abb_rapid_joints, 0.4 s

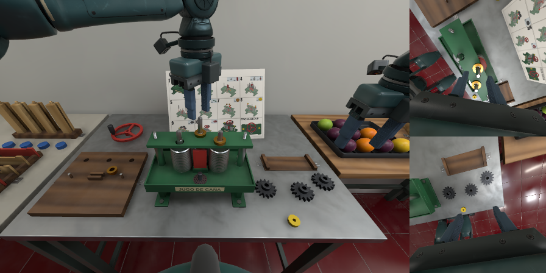R joints 110 70 -85 110 -75 110 -137, 383 -337 211, 0 0 -100, 0 -100 0, 68. L joints 123 12 -103 78 123 -92 114, 463 15 245, 0 -1 -100, 78 -63 0, 41. Torso joints 292. Base. Head 0 38. Camera 116 0 433, 79 0 -61, 0 -100 0
T_ROB_R: MoveAbsJ [110.1,70.4,-84.6,110.4,-74.6,109.9,-136.9], vmax, fine, tool0;
T_ROB_R: g_MoveTo 67.8;
T_ROB_L: MoveAbsJ [123.2,12.0,-103.0,77.8,122.8,-91.8,113.6], vmax, fine, tool0;
T_ROB_L: g_MoveTo 40.7;
Set_torso [291.8];
Set_base [0.0,0.0,0.0];
Set_head [0.1,37.8];

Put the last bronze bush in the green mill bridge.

T_ROB_L: MoveAbsJ [123.6,22.7,-103.4,84.4,121.1,-93.6,97.7], vmax, fine, tool0;
T_ROB_L: g_MoveTo 43.7;
Set_head [0.0,37.8];
